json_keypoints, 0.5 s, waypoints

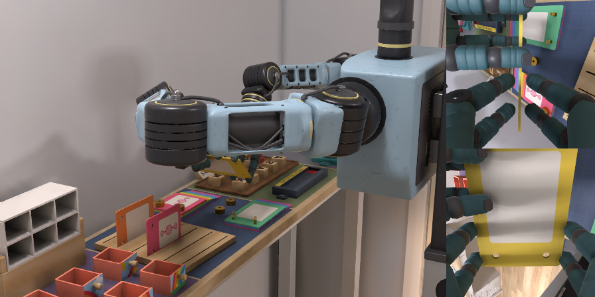R 376 28 980, -5 68 -73, 6 -73 -68, 84, tips 19 -50 131, 19 50 131, -19 50 131, -19 -50 131. L 439 64 1000, 6 -74 -67, -6 67 -74, 10, tips 19 13 130, 19 -13 131, -19 -13 131, -19 13 131. Base. Camera -336 1298 1455, 48 -83 -29, -87 -50 -1
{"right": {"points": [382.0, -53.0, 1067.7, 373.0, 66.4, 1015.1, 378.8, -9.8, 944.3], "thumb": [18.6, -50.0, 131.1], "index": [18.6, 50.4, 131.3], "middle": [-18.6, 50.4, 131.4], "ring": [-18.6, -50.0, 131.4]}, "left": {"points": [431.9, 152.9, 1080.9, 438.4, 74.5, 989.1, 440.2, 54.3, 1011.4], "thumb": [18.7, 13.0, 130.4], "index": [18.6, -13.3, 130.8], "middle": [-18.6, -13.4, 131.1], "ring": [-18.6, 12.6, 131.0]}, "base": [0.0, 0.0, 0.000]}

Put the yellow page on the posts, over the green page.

{"right": {"points": [381.0, -54.0, 1068.5, 373.8, 59.6, 1010.0, 377.8, -6.0, 949.9], "thumb": [18.6, -35.2, 131.4], "index": [18.6, 26.3, 131.2], "middle": [-18.6, 26.4, 131.4], "ring": [-18.6, -26.1, 131.3]}, "left": {"points": [432.2, 162.1, 1089.5, 438.1, 87.6, 993.5, 440.3, 60.5, 1023.1], "thumb": [18.7, 17.8, 131.5], "index": [18.6, -18.6, 130.3], "middle": [-18.6, -18.8, 130.6], "ring": [-18.6, 19.0, 130.4]}}
